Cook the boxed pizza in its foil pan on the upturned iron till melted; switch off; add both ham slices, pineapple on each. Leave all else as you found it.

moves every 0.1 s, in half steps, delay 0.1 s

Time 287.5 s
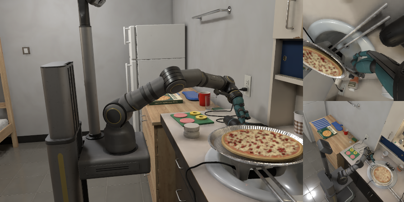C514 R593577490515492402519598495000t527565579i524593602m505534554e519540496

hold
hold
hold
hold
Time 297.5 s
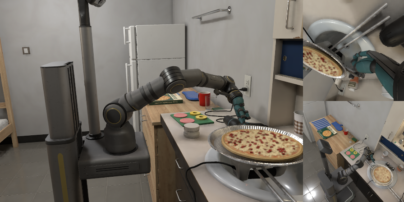C514 R593577490515492402519598495000t527565579i524593602m505534554e519540496

hold
hold
hold
hold
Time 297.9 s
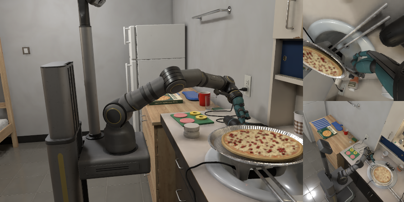C514 R593577490515492402519598495000t527565579i524593602m505534554e519540496

hold
hold
hold
hold
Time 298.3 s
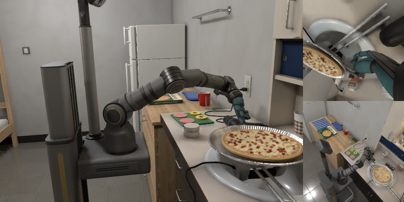C514 R593577490515492402519598495000t527565579i524593602m505534554e519540496

hold
hold
hold
hold
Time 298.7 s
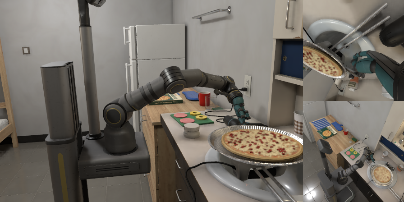C514 R593577490515492402519598495000t527565579i524593602m505534554e519540496

hold
hold
hold
hold
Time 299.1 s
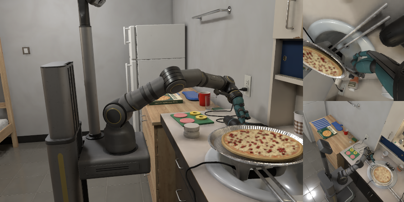C514 R593577490515492402519598495000t527565579i524593602m505534554e519540496

hold
hold
hold
hold
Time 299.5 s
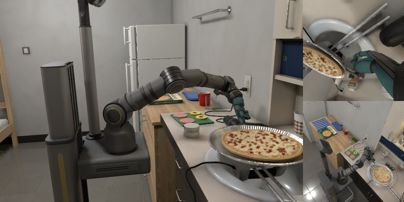C514 R593577490515492402519598495000t527565579i524593602m505534554e519540496

hold
hold
hold
hold
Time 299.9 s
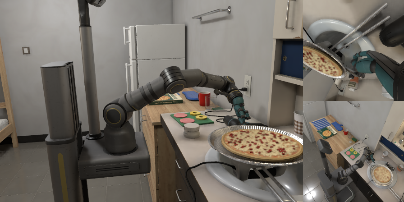C514 R593577490515492402519598495000t527565579i524593602m505534554e519540496

hold
hold
hold
hold
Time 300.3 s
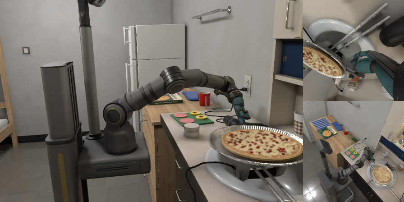C514 R593577490515492402519598495000t527565579i524593602m505534554e519540496

hold
hold
hold
hold
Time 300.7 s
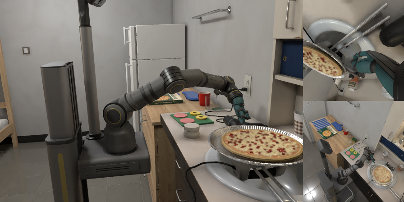C514 R593577490515492402519598495000t527565579i524593602m505534554e519540496

hold
hold
hold
hold
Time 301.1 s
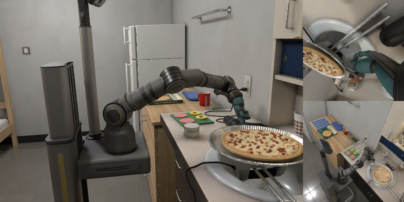C514 R593577490515492402519598495000t527565579i524593602m505534554e519540496

hold
hold
hold
hold
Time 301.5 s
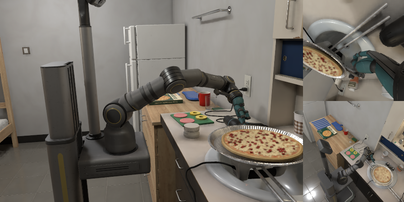C514 R593577490515492402519598495000t527565579i524593602m505534554e519540496

hold
hold
hold
hold
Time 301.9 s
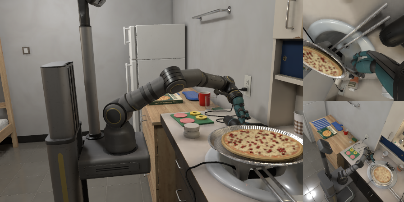C514 R593577490515492402519598495000t527565579i524593602m505534554e519540496

hold
hold
hold
hold
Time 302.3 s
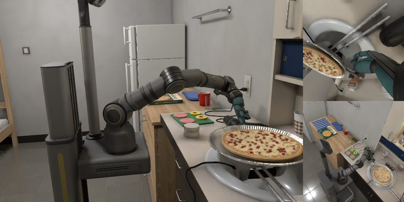C514 R593577490515492402519598495000t527565579i524593602m505534554e519540496

hold
hold
hold
hold
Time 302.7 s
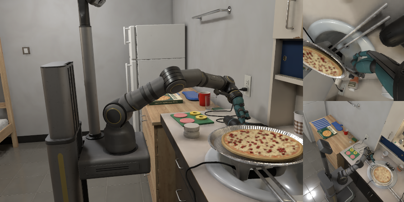C514 R593577490515492402519598495000t527565579i524593602m505534554e519540496

hold
hold
hold
hold
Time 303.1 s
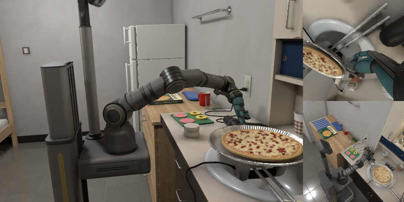C514 R593577490515492402519598495000t527565579i524593602m505534554e519540496

hold
hold
hold
hold
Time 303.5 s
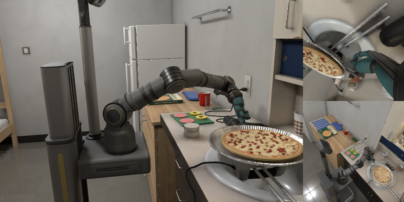C514 R593577490515492402519598495000t527565579i524593602m505534554e519540496

hold
hold
hold
hold
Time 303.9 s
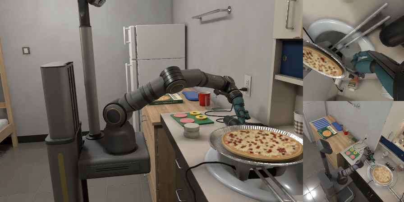C514 R593577490515492402519598495000t527565579i524593602m505534554e519540496

hold
hold
hold
hold
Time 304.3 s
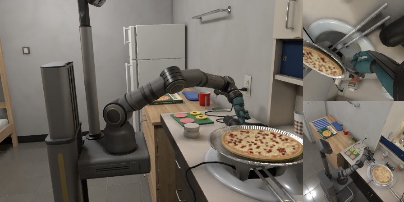C514 R593577490515492402519598495000t527565579i524593602m505534554e519540496

hold
hold
hold
hold
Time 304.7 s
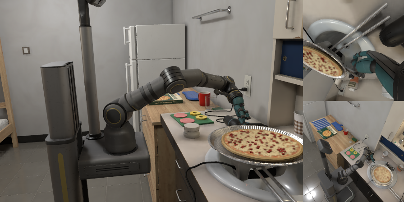C514 R593577490515492402519598495000t527565579i524593602m505534554e519540496

hold
hold
hold
hold
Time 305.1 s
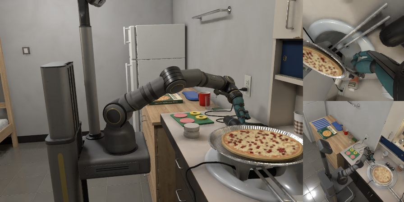C514 R593577490515492402519598495000t527565579i524593602m505534554e519540496

hold
hold
hold
hold
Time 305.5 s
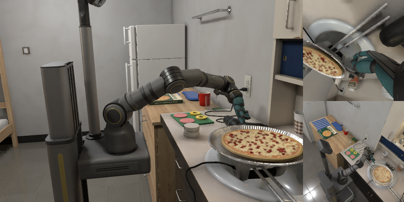C514 R593577490515492402519598495000t527565579i524593602m505534554e519540496

hold
hold
hold
hold
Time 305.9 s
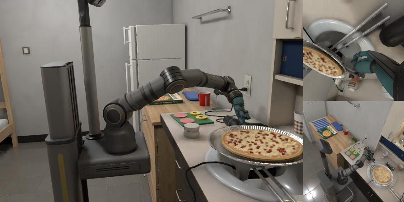C514 R593577490515492402519598495000t527565579i524593602m505534554e519540496

hold
hold
hold
hold
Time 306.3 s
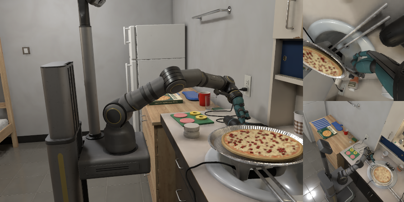C514 R593577490515492402519598495000t527565579i524593602m505534554e519540496

hold
hold
hold
hold
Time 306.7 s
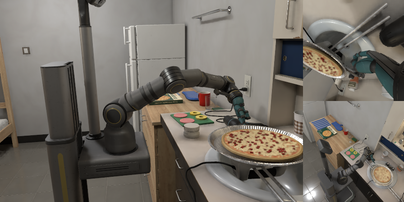C514 R593577490515492402519598495000t527565579i524593602m505534554e519540496

hold
hold
hold
hold
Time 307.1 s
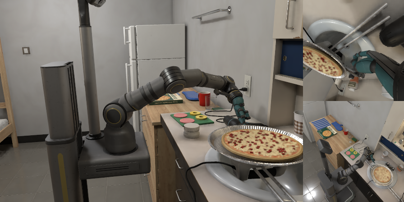C514 R593577490515492402519598495000t527565579i524593602m505534554e519540496

hold
hold
hold
hold
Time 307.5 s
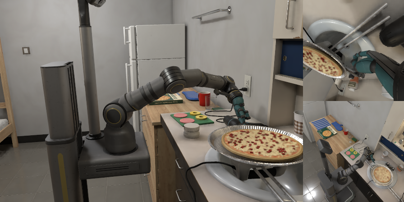C514 R593577490515492402519598495000t527565579i524593602m505534554e519540496

hold
hold
hold
hold
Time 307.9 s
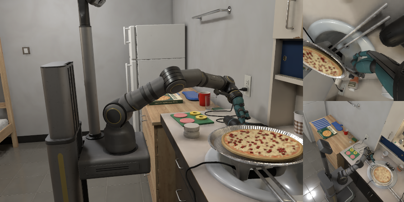C514 R593577490515492402519598495000t527565579i524593602m505534554e519540496

hold
hold
hold
hold
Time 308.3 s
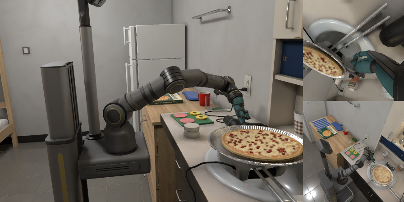C514 R593577490515492402519598495000t527565579i524593602m505534554e519540496

hold
hold
hold
hold
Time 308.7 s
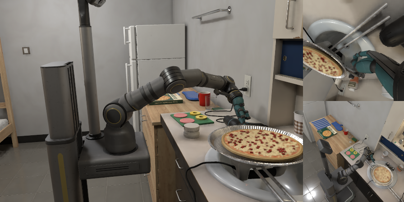C514 R593577490515492402519598495000t527565579i524593602m505534554e519540496

hold
hold
hold
hold
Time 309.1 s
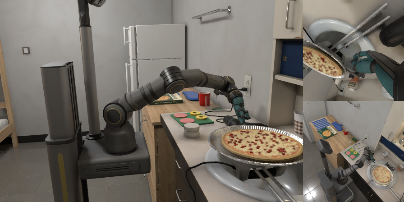C514 R593577490515492402519598495000t527565579i524593602m505534554e519540496

hold
hold
hold
hold
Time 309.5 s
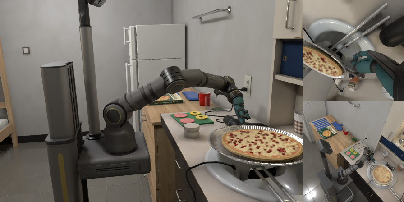C514 R593577490515492402519598495000t527565579i524593602m505534554e519540496

hold
hold
hold
hold
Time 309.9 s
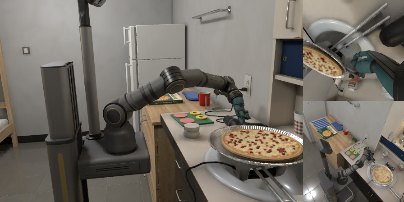C514 R593577490515492402519598495000t527565579i524593602m505534554e519540496

hold
hold
hold
hold
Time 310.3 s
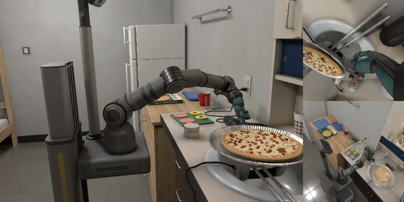C514 R593577490515492402519598495000t527565579i524593602m505534554e519540496

hold
hold
hold
hold
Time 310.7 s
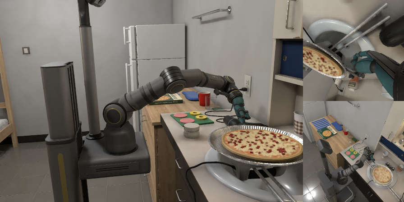C514 R593577490515492402519598495000t527565579i524593602m505534554e519540496

hold
hold
hold
hold
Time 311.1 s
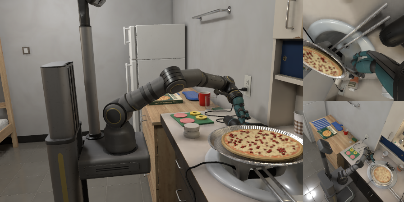C514 R593577490515492402519598495000t527565579i524593602m505534554e519540496

hold
hold
hold
hold
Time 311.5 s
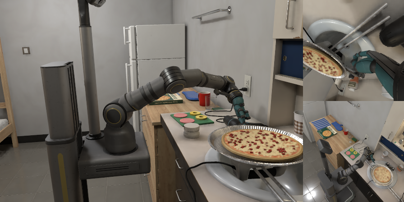C514 R593577490515492402519598495000t527565579i524593602m505534554e519540496

hold
hold
hold
hold
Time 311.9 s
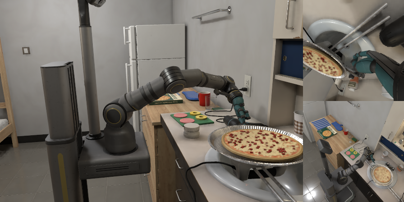C514 R593577490515492402519598495000t527565579i524593602m505534554e519540496

hold
hold
hold
hold
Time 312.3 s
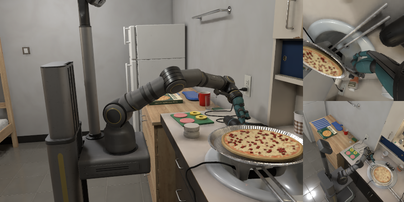C514 R593577490515492402519598495000t527565579i524593602m505534554e519540496

hold
hold
hold
hold
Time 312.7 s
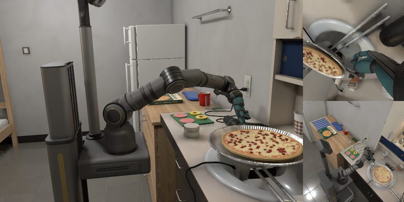C514 R593577490515492402519598495000t527565579i524593602m505534554e519540496

hold
hold
hold
hold
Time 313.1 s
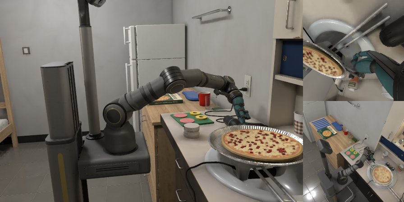C514 R593577490515492402519598495000t527565579i524593602m505534554e519540496

hold
hold
hold
hold
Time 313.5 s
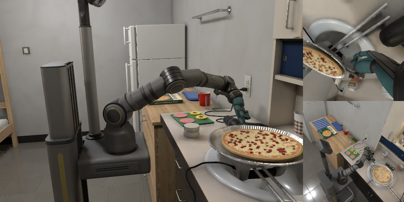C514 R593577490515492402519598495000t527565579i524593602m505534554e519540496

hold
hold
hold
hold
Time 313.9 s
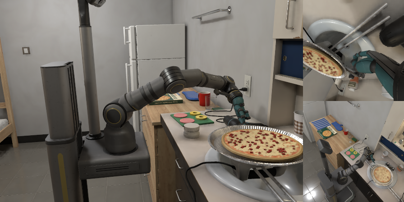C514 R593577490515492402519598495000t527565579i524593602m505534554e519540496

hold
hold
hold
hold
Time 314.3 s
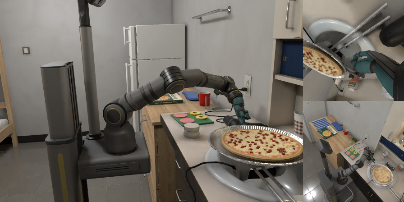C514 R593577490515492402519598495000t527565579i524593602m505534554e519540496

hold
hold
hold
hold
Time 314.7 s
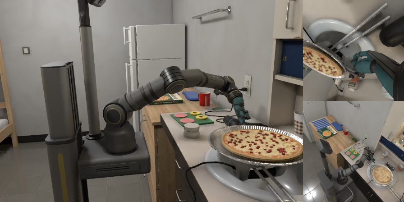C514 R593577490515492402519598495000t527565579i524593602m505534554e519540496

hold
hold
hold
hold
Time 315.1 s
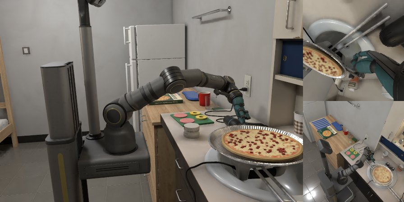C514 R593577490515492402519598495000t527565579i524593602m505534554e519540496

hold
hold
hold
hold
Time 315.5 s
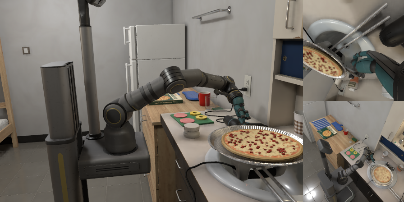C514 R593577490515492402519598495000t527565579i524593602m505534554e519540496

hold
hold
hold
hold
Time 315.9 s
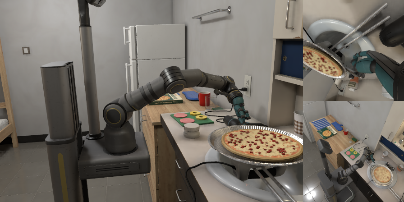C514 R593577490515492402519598495000t527565579i524593602m505534554e519540496

hold
hold
hold
hold
